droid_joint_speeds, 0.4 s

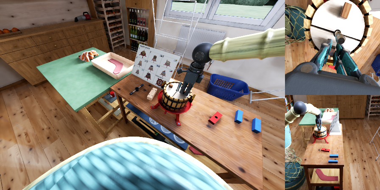R joints 132 25 55 116 -58 -63 -7, 605 -1 959, -1 1 -100, 98 -19 -1, 15. Torso joints 528. Camera 120 37 1375, 59 32 -74, 47 -88 0

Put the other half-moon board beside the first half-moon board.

[-0.01, -0.01, -0.01, 0.01, -0.02, 0.02, 0.01, 0.93, 0.000]
